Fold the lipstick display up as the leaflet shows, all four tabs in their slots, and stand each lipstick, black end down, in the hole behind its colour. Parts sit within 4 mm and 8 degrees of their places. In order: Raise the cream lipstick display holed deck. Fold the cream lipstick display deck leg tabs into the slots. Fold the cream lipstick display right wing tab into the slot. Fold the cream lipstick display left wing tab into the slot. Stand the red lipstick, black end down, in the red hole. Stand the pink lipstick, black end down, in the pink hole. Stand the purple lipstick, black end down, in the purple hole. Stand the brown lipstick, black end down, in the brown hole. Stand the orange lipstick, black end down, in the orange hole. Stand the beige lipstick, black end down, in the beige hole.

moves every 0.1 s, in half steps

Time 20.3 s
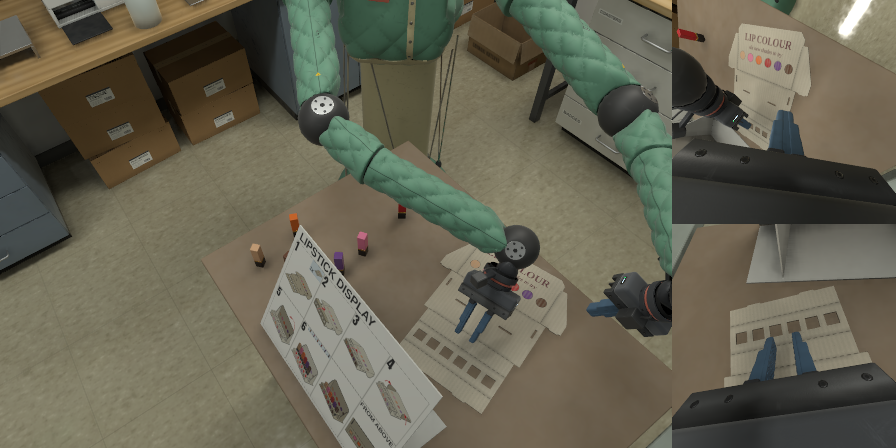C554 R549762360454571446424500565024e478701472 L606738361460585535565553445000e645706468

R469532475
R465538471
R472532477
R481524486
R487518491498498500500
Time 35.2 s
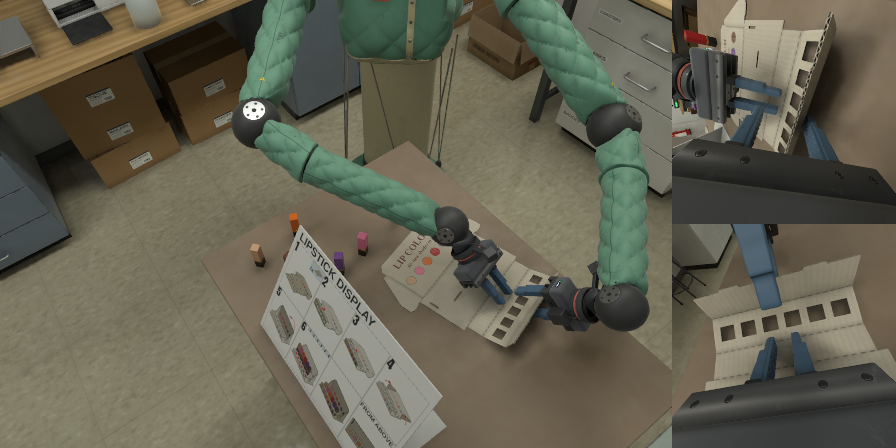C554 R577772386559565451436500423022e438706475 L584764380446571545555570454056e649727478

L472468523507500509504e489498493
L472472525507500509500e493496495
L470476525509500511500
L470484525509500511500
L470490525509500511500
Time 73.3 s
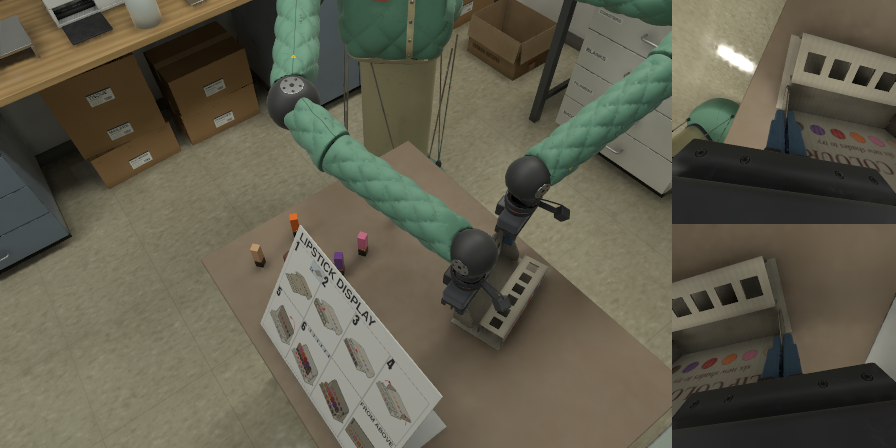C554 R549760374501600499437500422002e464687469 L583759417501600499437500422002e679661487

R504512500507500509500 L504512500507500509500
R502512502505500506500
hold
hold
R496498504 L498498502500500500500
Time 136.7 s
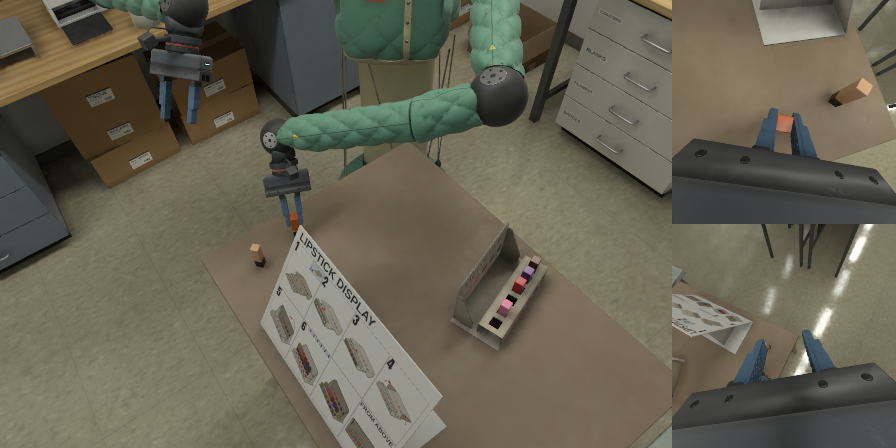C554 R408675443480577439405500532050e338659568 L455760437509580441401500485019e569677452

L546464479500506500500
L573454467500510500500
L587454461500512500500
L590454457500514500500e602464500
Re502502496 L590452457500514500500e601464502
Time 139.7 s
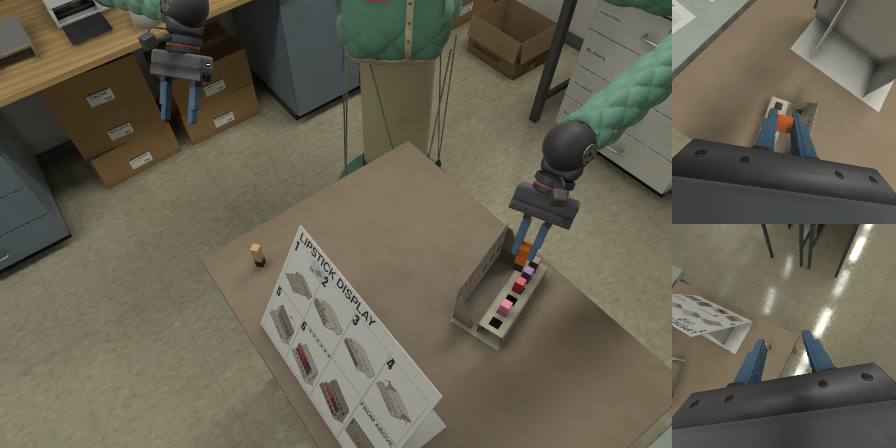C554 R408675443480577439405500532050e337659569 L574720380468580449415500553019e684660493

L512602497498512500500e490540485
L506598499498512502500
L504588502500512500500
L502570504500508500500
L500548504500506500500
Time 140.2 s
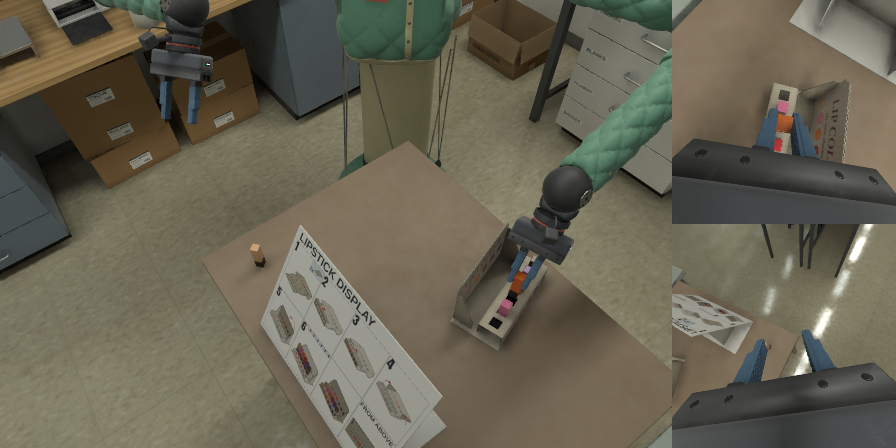C554 R408675443480577439405500532050e337659569 L576745379463580453421500562019e684669492

L502524502
hold
hold
hold
hold
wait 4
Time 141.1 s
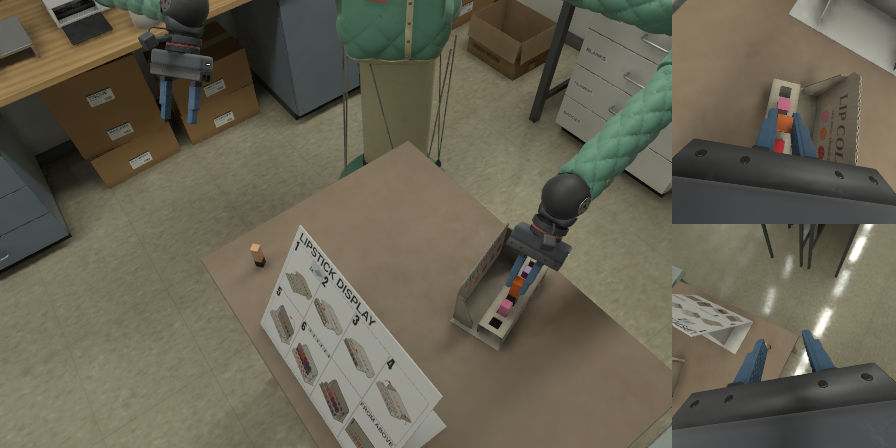C554 R408675443480577439405500532050e337659569 L576748379462580453422500563019e684671491

L498498504
hold
hold
hold
L500498500
hold
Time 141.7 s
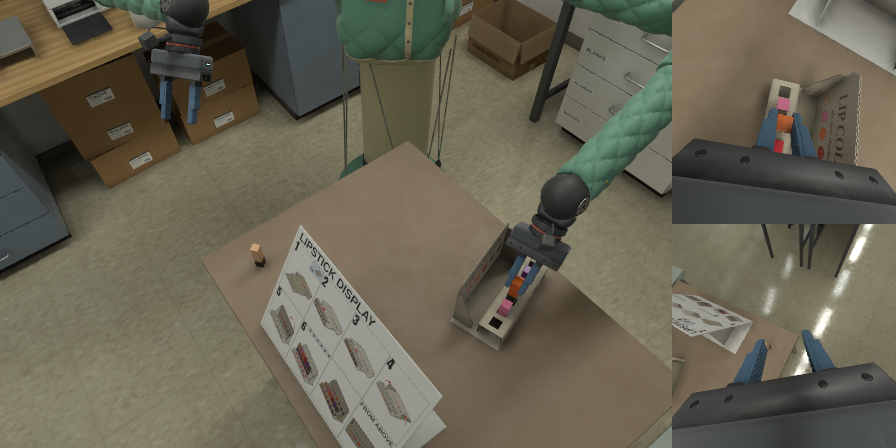C554 R408675443480577439405500532050e337659569 L575748379462580453422500563019e684671491

L500502500
L500504502
L500508502
L500508502
L500508502
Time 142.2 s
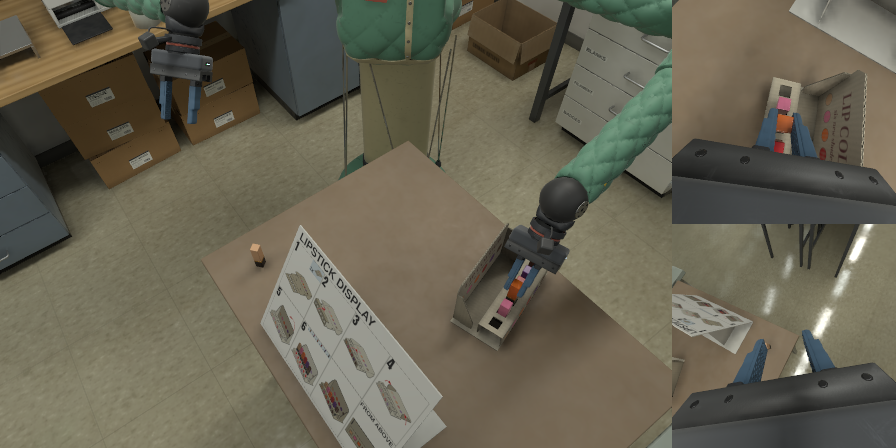C554 R408675443480577439405500532050e337659569 L575751379462580453422500563019e683672491

L500508504e489502489
L502510504
L502508502
L500510502500502500500
L500508502
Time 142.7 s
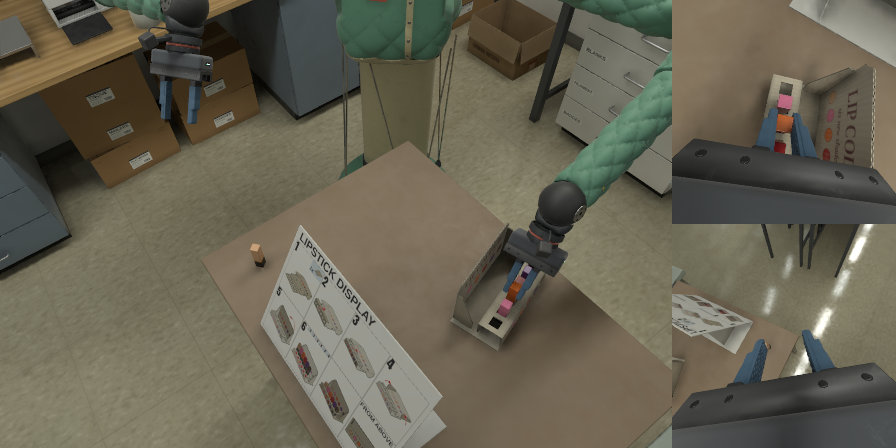C554 R408675443480577439405500532050e337659569 L575754379462580454423500563019e683672490

L500510504
L502510504
L500510502
L500508502
L500508502
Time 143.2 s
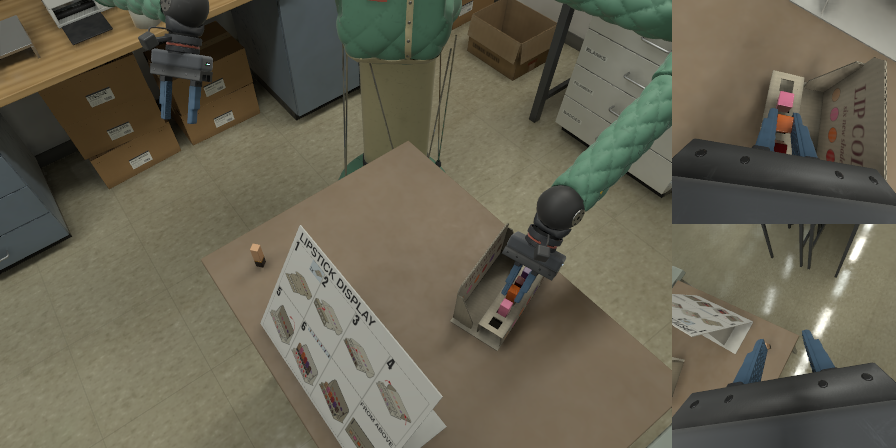C554 R408675443480577439405500532050e337659569 L575757379462580454423500563019e682674490

L502508502
L502508502
L500510502
L500508502
hold
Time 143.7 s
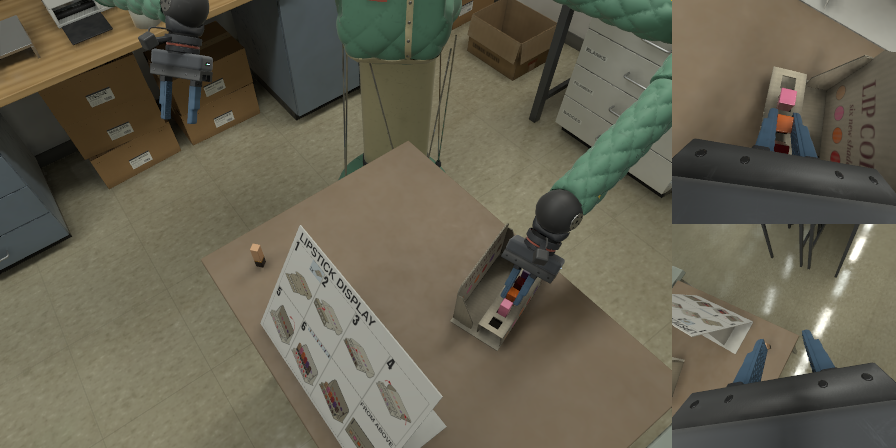C554 R408675443480577439405500532050e337659569 L575760379462580454423500563019e682675489

hold
L500498504500500500523
hold
hold
hold
L502496502
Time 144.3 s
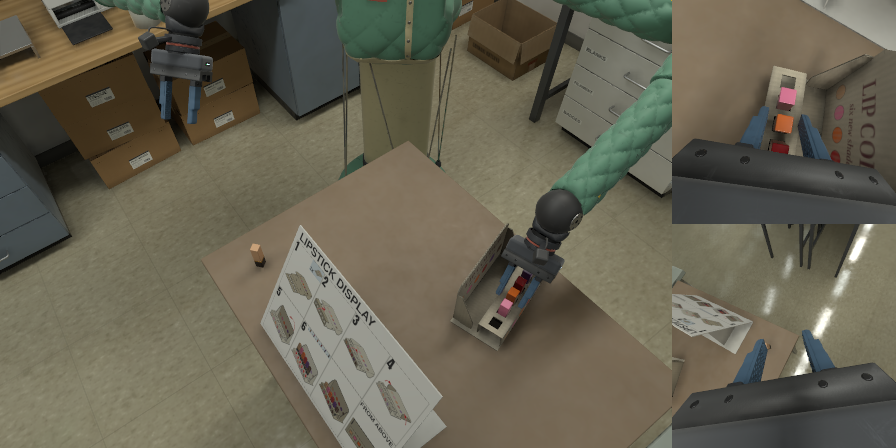C554 R408675443480577439405500532050e337659569 L575760379462580454423500563042e682675490

L509474513
Re503502488 L518444524500498500508e516480517
L512412525498496500500e516470517
L494394517498494500500e500464502
L471394515500494500500e489464491
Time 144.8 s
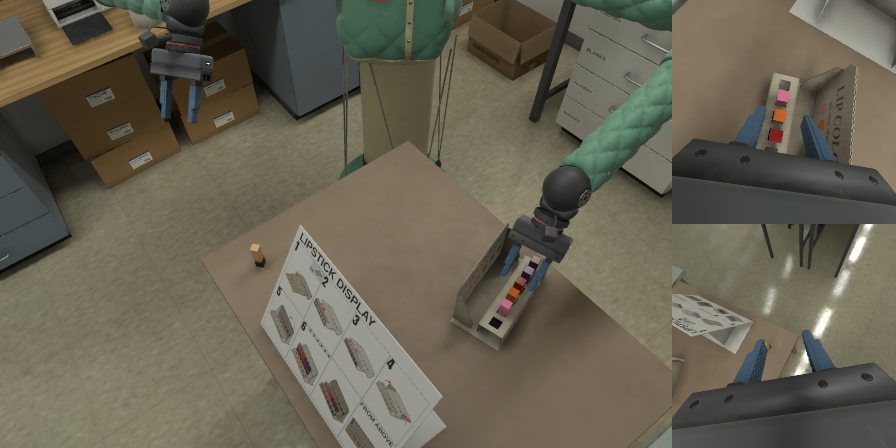C554 R408675443480577439405500532050e337659570 L577745383463580452421500561050e687669494

L451398517500494500500e478466480
L434416525500494500500e467466471
L419430530500492500500
L407452535500492500500
L399470540500492500500
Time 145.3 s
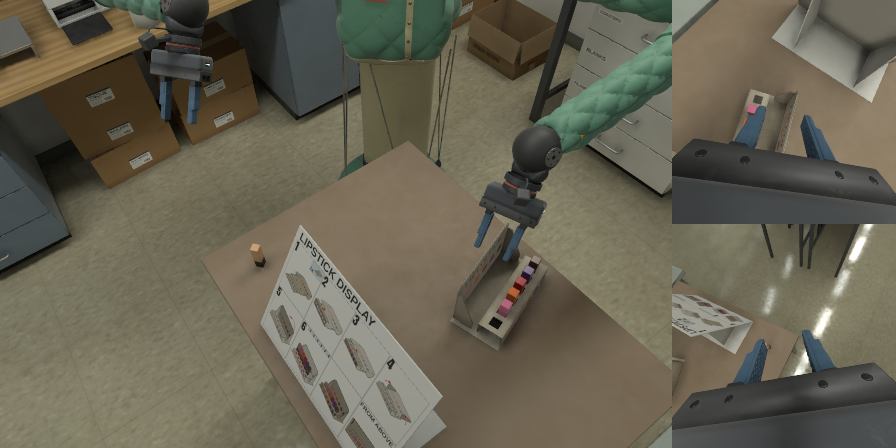C554 R408675443480577439405500532050e337659569 L559725389466580450417500556050e680660489

L399488540500494500500
L397500540500494500500e426492441
L397508540500494500500e422492441
L397510540500492500500
L395514540500492502500
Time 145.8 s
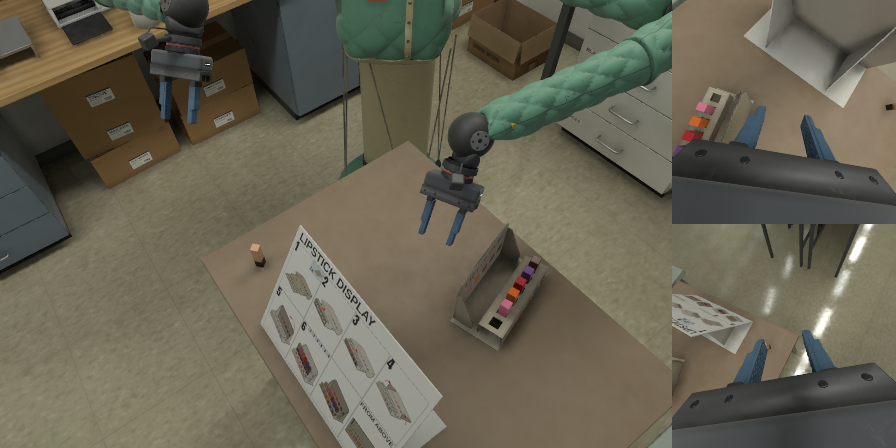C554 R408676443480577439405500532050e337659569 L532725399470580448414501551050e664658476

L397512540498494502500
L398514542500494500500
L398510542500492500500e398504448
L395510540500492500500e395506450
L397512540498494500500e391510454
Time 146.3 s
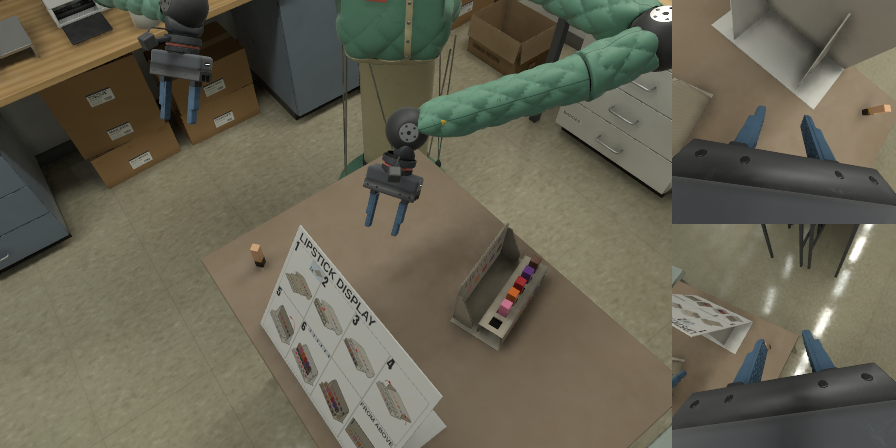C554 R408675443480577439405500532050e337659569 L505729408473580446411500545050e641659463

L397514540498494502500e389516459
L401512540500492502500e392514464
L399510540500492500500
L399510540500494500500
L396514542498494500500
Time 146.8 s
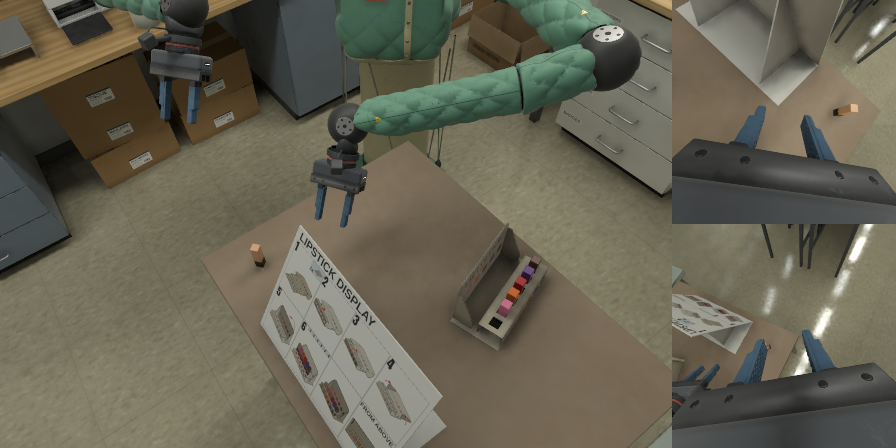C554 R408675443480577439405500532050e337659569 L477733418476579444408500539050e613661454

L399514538498492500500
L395518536500492500500
L398520530500494502500e383522493
L398530526500494502500e377530498
L401536518498494500500
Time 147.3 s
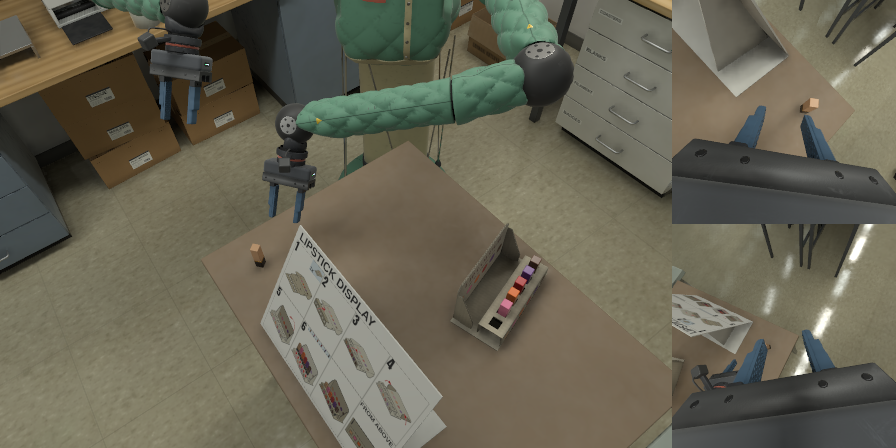C554 R407676443480577439405500532050e337659569 L450739426480579443406500533050e584665451

L414544502498494500500
L429552491498494500500
L454548482500494502500
L474536480
L494518484
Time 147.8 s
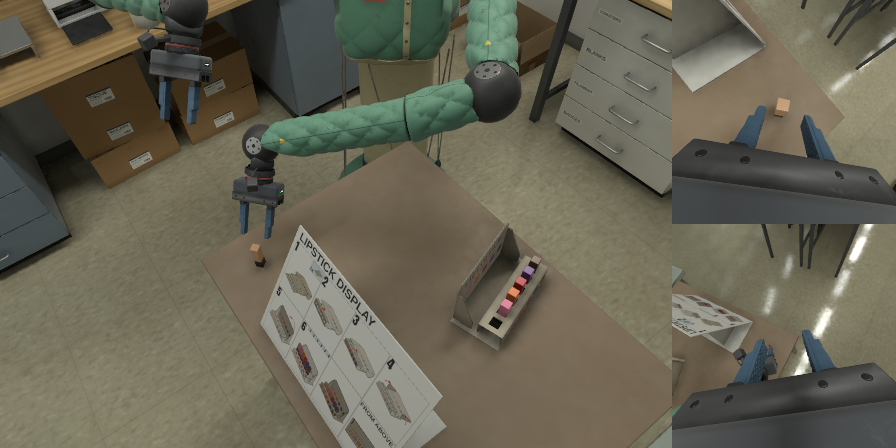C554 R407676443480577439405500532050e338659568 L433751423483579441404500528050e566675453

L502504496
hold
hold
hold
hold
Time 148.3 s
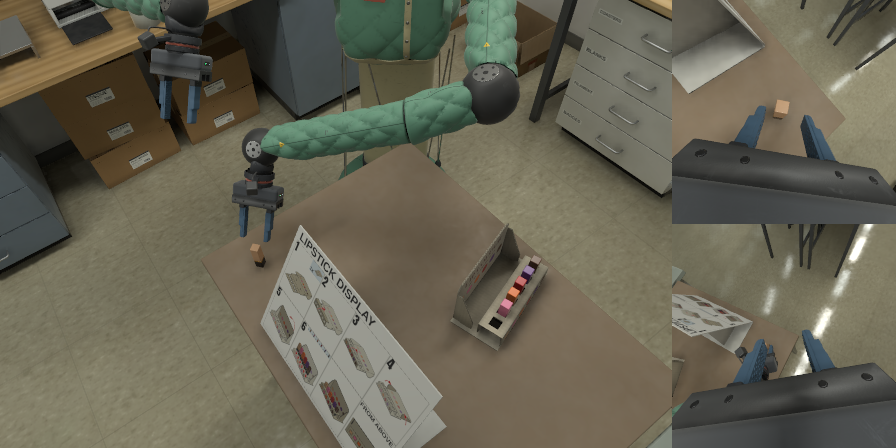C554 R407675443480577439405500532050e338659569 L433752422482579441404500529050e565675453

hold
hold
hold
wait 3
L501508492500498500500
L500520482
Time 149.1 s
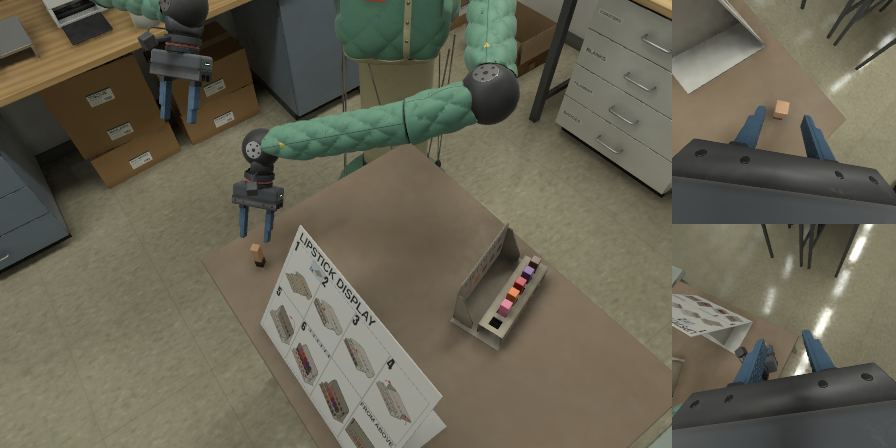C554 R408675443480577439405500532050e338659569 L433753421483579441404500528050e565676453

L500526478
L500526478
L500520482
L499514486
hold
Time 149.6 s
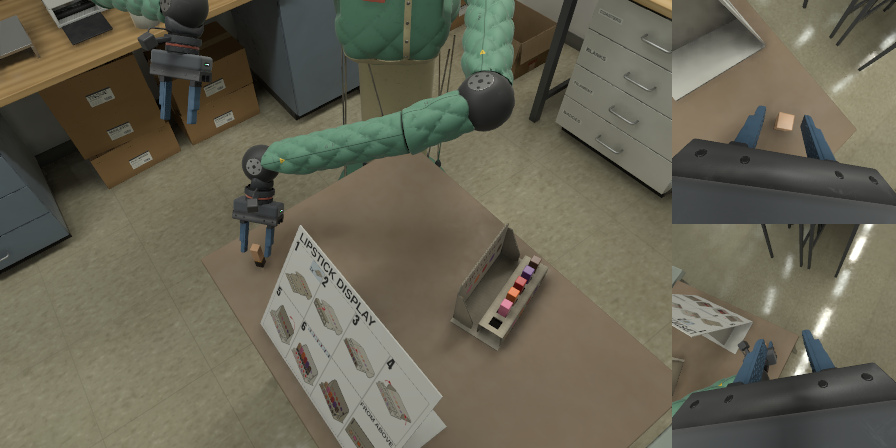C554 R408675443480577439405500532050e338659569 L432760416483579441404500528050e564680453

hold
hold
L502496502500500500460
L502498502500500500460
L502498502498500500460
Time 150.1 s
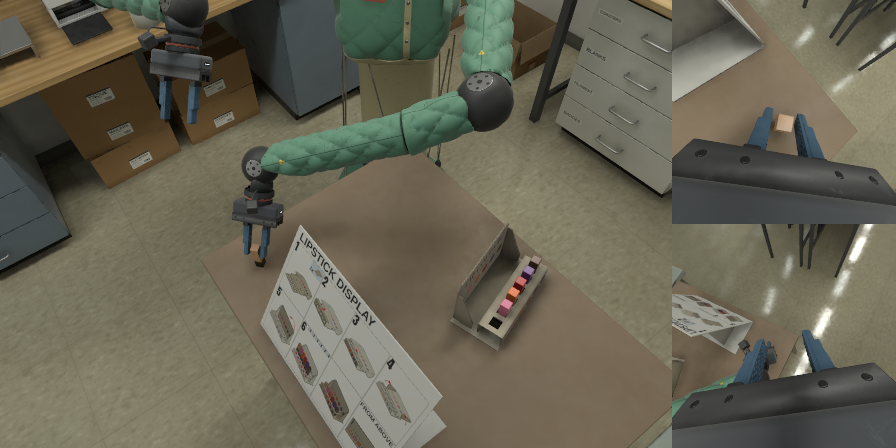C554 R408675443480577439405500532050e338659569 L432760416483579441404500528021e563681453

L502496502498500500469
L502496502500500500500
hold
hold
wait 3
L510462501
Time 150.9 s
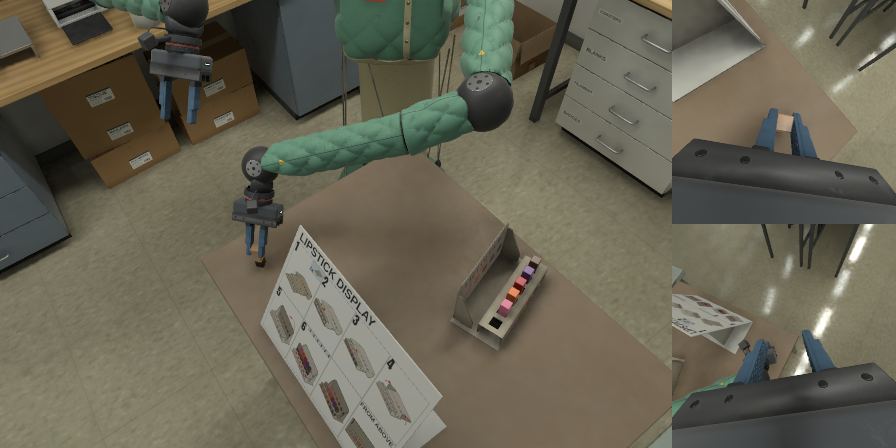C554 R408675443480577439405500532050e338659569 L432760416483579441404500528019e563681453

L518428502500502500500e514462497
L540406500500506500500
L560412500500506500500
L578418500500506500500
L589426501500506500500
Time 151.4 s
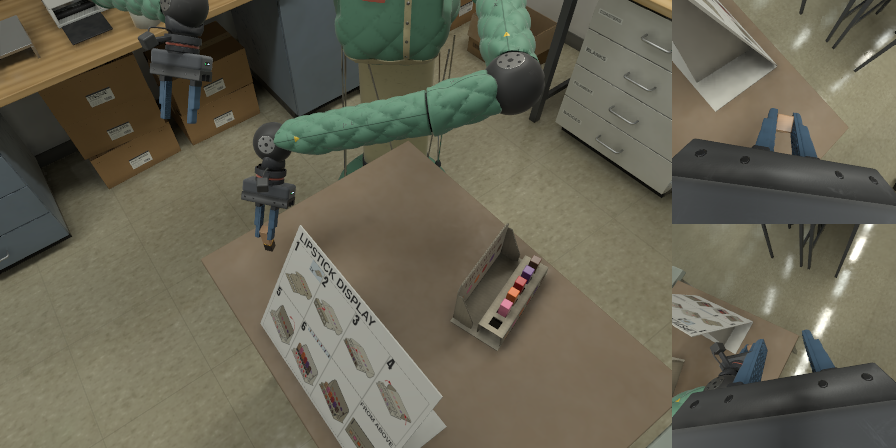C554 R408675443480577439405500532050e338659568 L443740416481579441405500532019e578668451

L597436501500506500500
L600444500502506500500
L605450502502506500500e597474507
L607452502500506500500e602470512
L605454502500506500500
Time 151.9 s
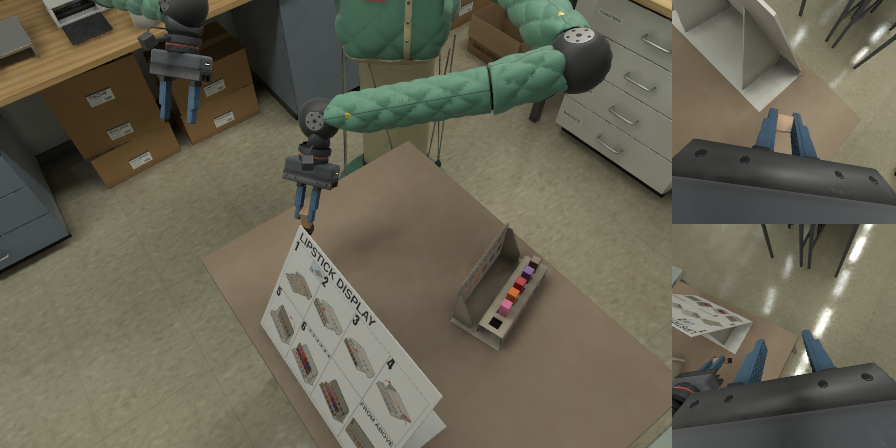C554 R408675443480577439405500532050e337659569 L469726416477579443407500537019e606658453

L606458498500506500500
L606456492500506500500
L605458486500506500500
L605456480502506498500
L604454474500506498500
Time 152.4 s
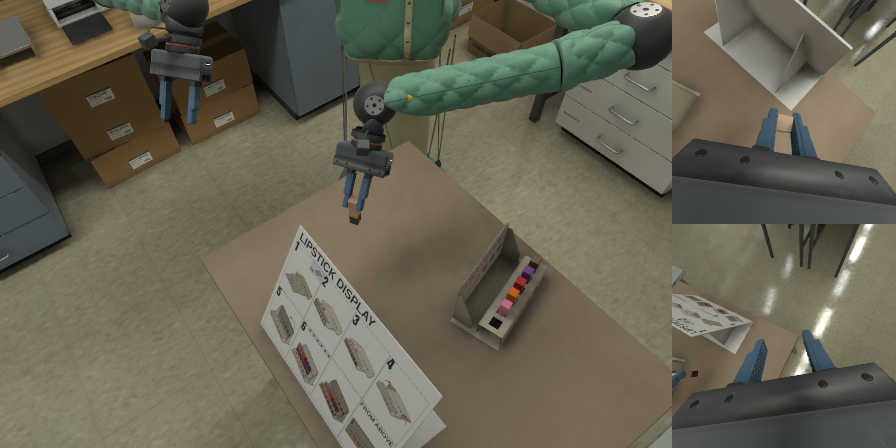C554 R408675443480577439405500532050e337659569 L496716413474579444409500542019e634653461

L599454468500506500500e582488536
L599454462500506500500e580490538
L594456459500506500500e572494537
L592458453500506500500e566500536
L591454447500506500500e555500533
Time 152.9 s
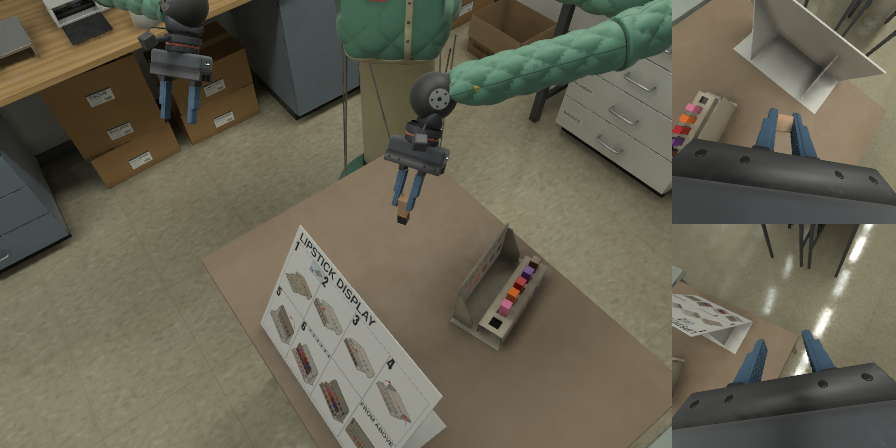C554 R408675443480577439405500532050e337659569 L520705403471579446412500547019e656650472

L587456441500506500500e547500530
L584458438500506500500
L582462434500506500500
L582472430500506500500
L583488428500506500500
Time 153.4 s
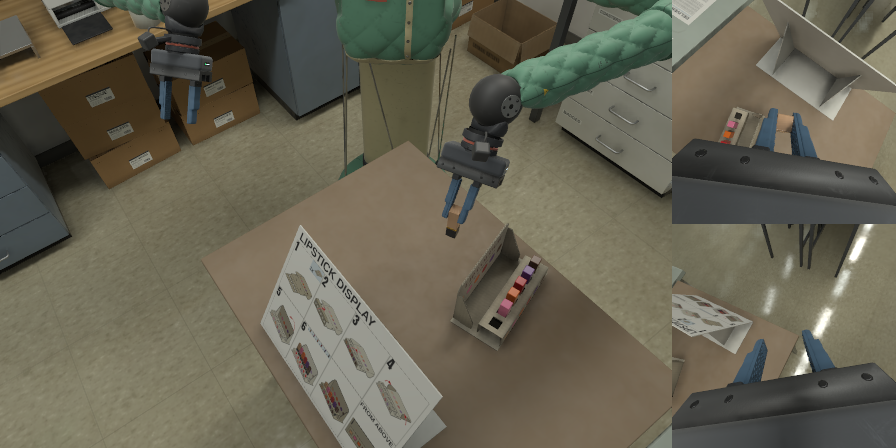C554 R408675443480577439405500532050e337659569 L542696386468579448415500552019e668650480

L580516432498506500500e517528506
L576540436498506500500e512532503
L565568447498506500500e508538499
L550584459500506500500
L539598470500506500500
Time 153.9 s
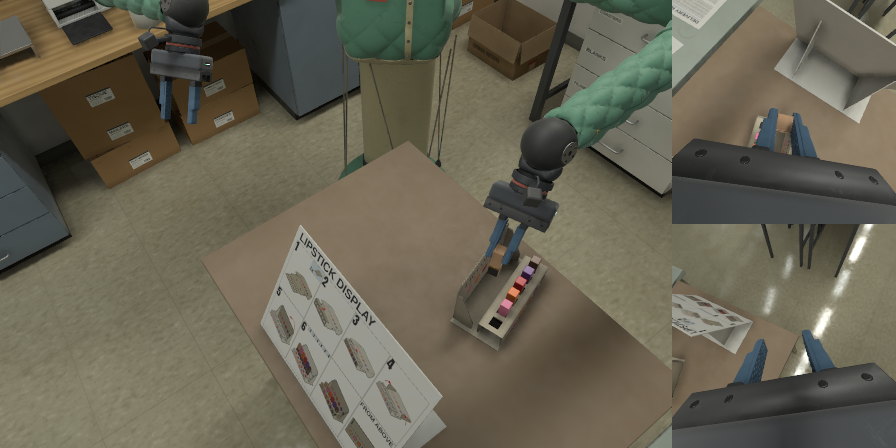C554 R408675443480577439405500532050e337659569 L559709371465579450418500557019e673658483

L528600479500506500500
L521606486498506500500e491550487
L515608490498506500500e487548485
L512600495500504500500e487546487
L508592499500504500500e482546484
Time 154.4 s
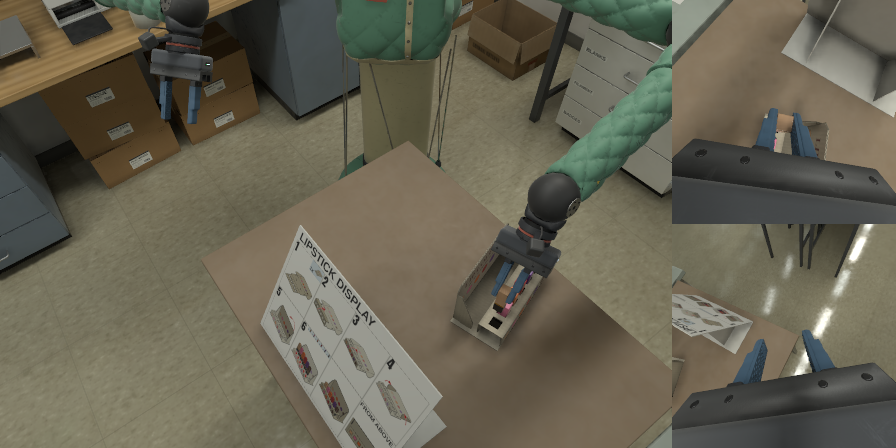C554 R408675443480577439405500532050e337659569 L564736367463579452421500561019e674670482

L504568500500504500500e485536485
L504550502500504500500e485528487
L502526504
hold
L500494502
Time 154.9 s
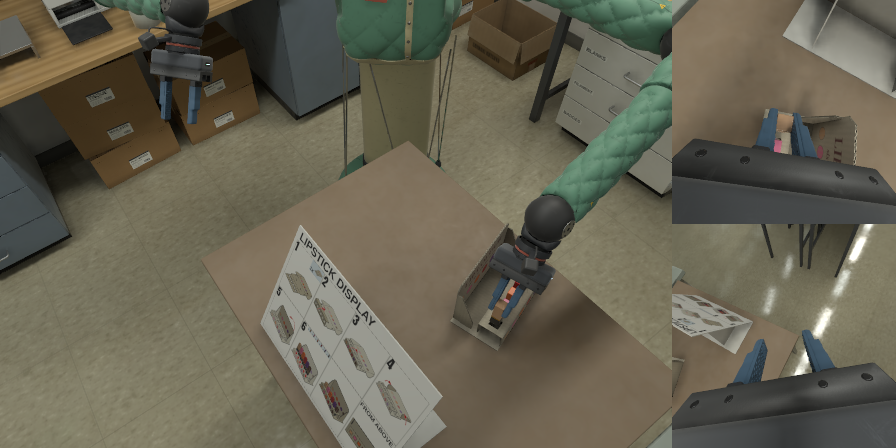C554 R408675443480577439405500532050e337659569 L565748366461579452423500563019e673675481

hold
hold
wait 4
L502498500
L504502498
L504504498
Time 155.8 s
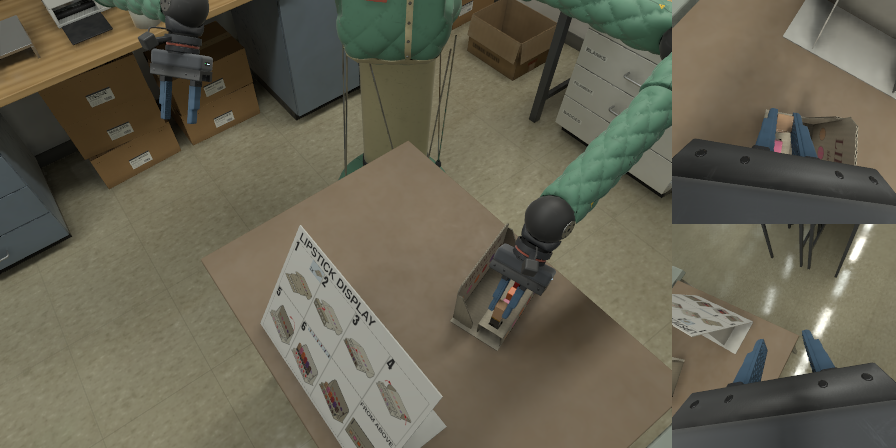C554 R408675443480577439405500532050e337659569 L565748366462579453423500563019e673675481

L502506500
L502508502
L502510502
L502510502
L500508502
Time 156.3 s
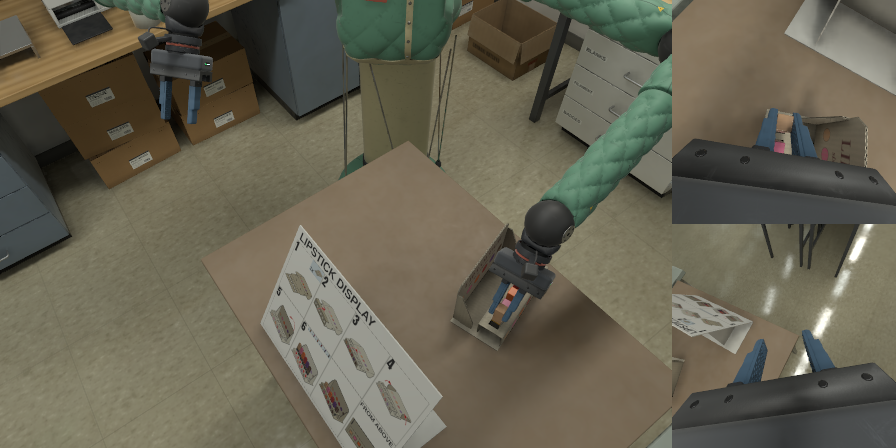C554 R408675443480577439405500532050e337659569 L565751366461579453423500563019e672677481

L500510504
L500510504
L502510502
L502508502
L502508502
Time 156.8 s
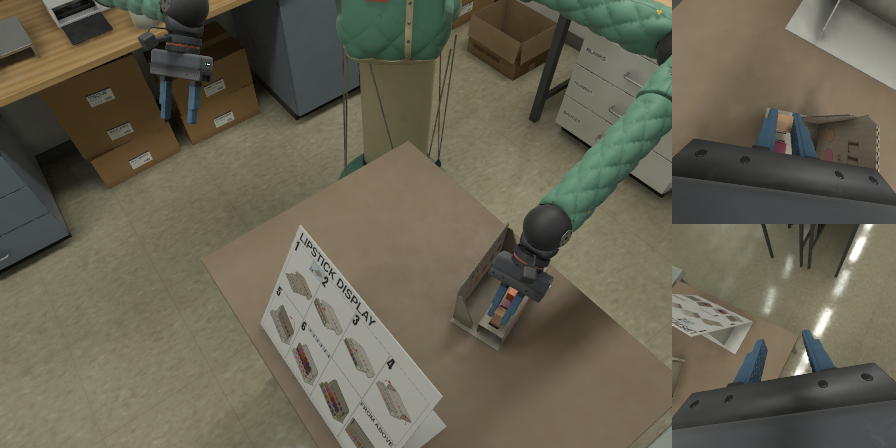C554 R408675443480577439405500532050e337659569 L565754366461579453423500563019e672678481

L500508502
L500508502
L500510504
L502510504
L502510502
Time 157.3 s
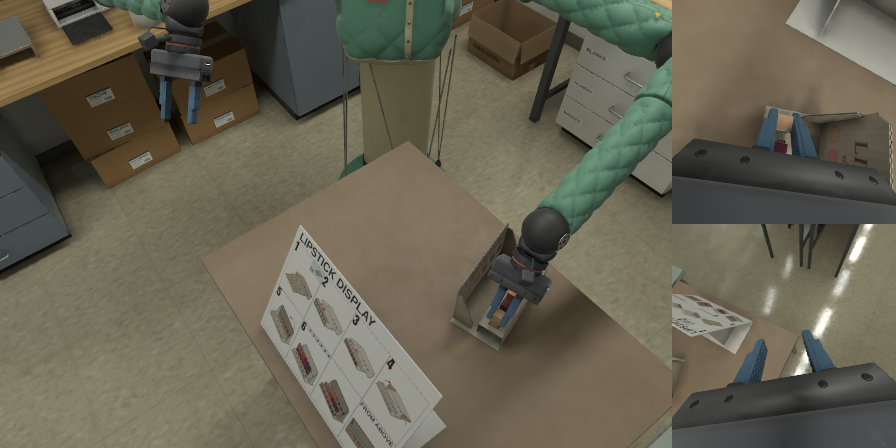C554 R408675443480577439405500532050e337659569 L565758366462579453423500563019e672680480

L500508502
L500508502
L500504502
hold
hold
L500500502500500500523
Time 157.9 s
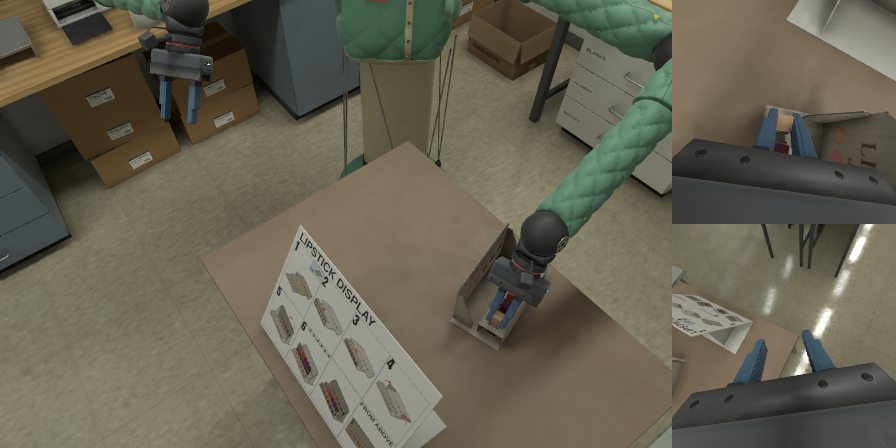C554 R408675443480577439405500532050e337659569 L565759366462579452423500563019e671681480

Le487502491
hold
hold
L502498504
hold
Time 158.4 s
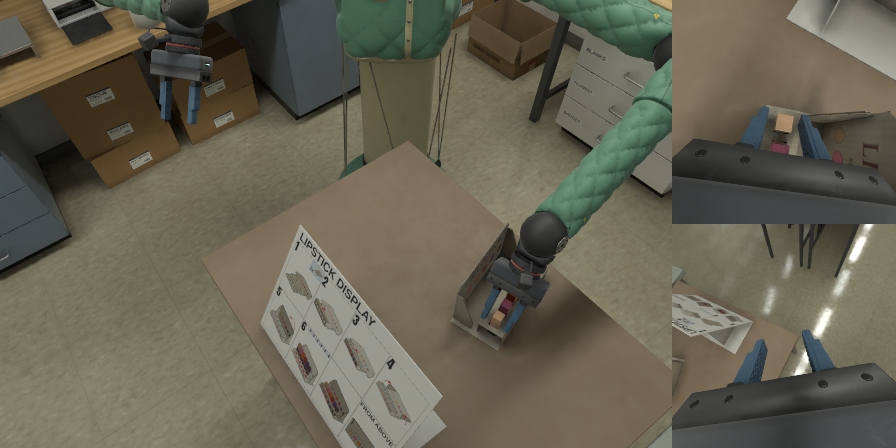C554 R408675443480577439405500532050e337658570 L565760366462579453423500563042e671680480

L507486507
L516464521
L523438530
L527414532e528468521
L523404528e522466518
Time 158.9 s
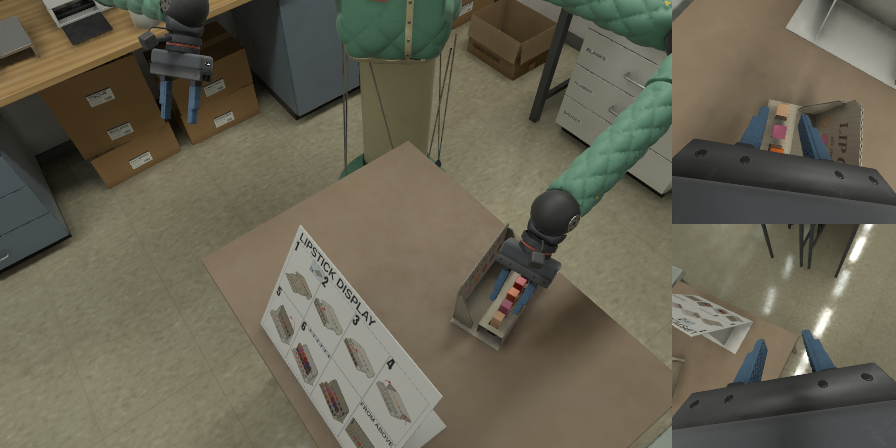C554 R408675443480577439405500532050e337659570 L569747371462579452422500563042e677676485

L520400524e518468516
L516412523e511472511
L516432519e509482509
L507452513e502486504
L507476507
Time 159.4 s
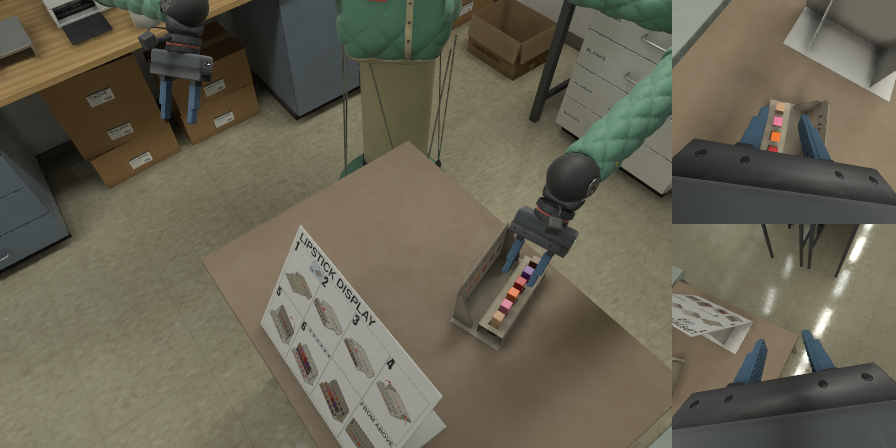C554 R408676443480577439405500532050e337659569 L573729375462579452422500563042e683668491

hold
hold
hold
L500498502
hold
L498498502
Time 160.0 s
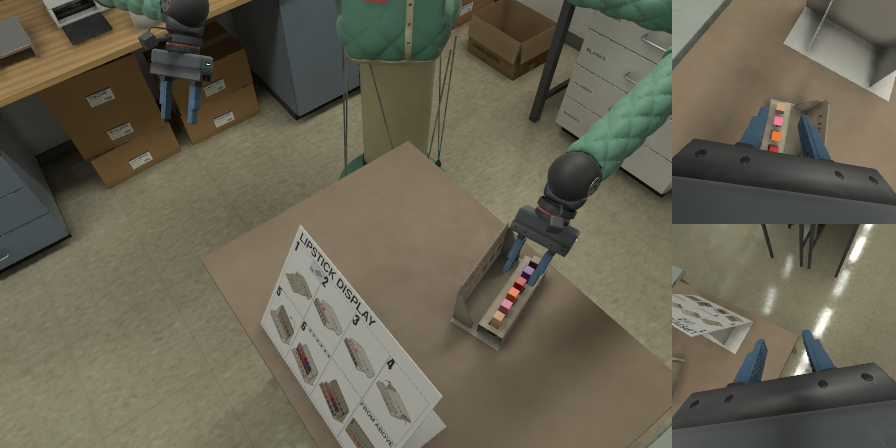C554 R408675443480577439405500532050e337660569 L573729375462579453423500563042e683668491

hold
hold
L500498502
hold
hold
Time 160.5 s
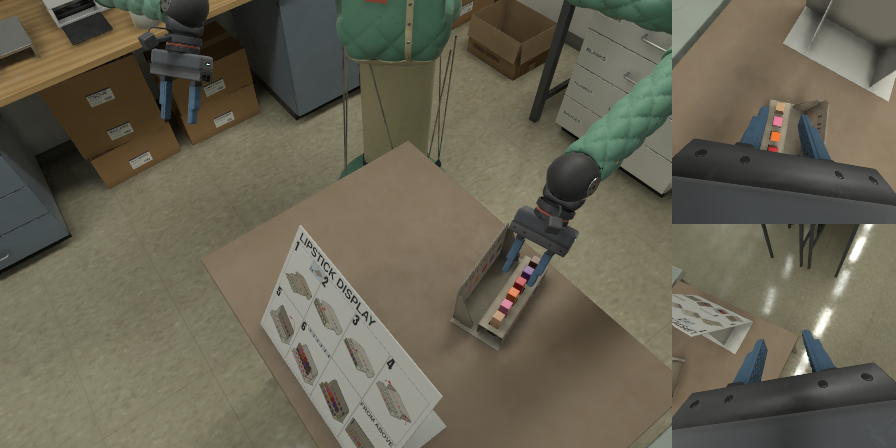C554 R408675443480577439405500532050e337660569 L572729375462579453423500563042e683668491

hold
hold
hold
hold
hold
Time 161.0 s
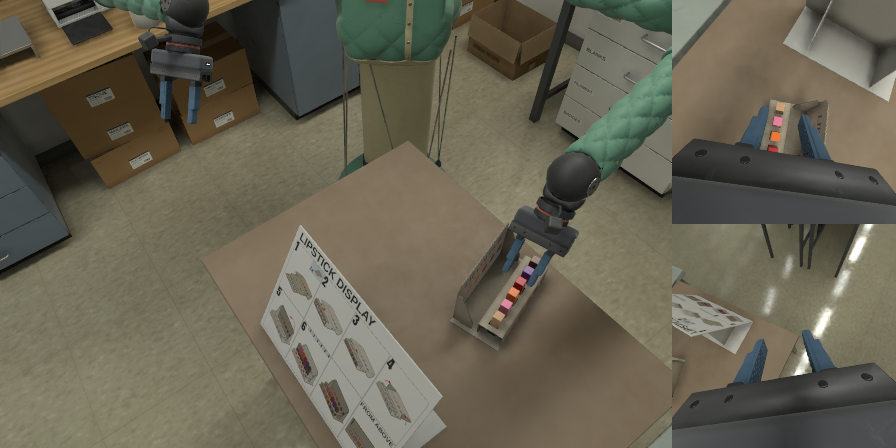C554 R408675443480577439405500532050e337660569 L572729375462579453423500563042e683668491

done
